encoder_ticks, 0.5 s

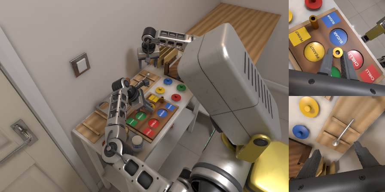R joints 100 40 -93 66 -95 92 -111, 583 -322 144, 15 -14 -98, 70 72 0, 72. L joints 76 -3 -70 57 103 -90 103, 429 -126 74, -42 -44 -79, -71 70 -1, 18. Torso joints 369. Base. Camera 92 358 777, 42 -55 -72, -80 -59 -2
3190,2504,986,2797,964,3097,789,72,2909,2018,1246,2694,3224,1027,3222,18,369,0,0,2048

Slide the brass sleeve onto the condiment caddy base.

3190,2504,986,2798,963,3097,790,72,2875,2016,1234,2681,3204,1049,3195,0,369,0,0,2048
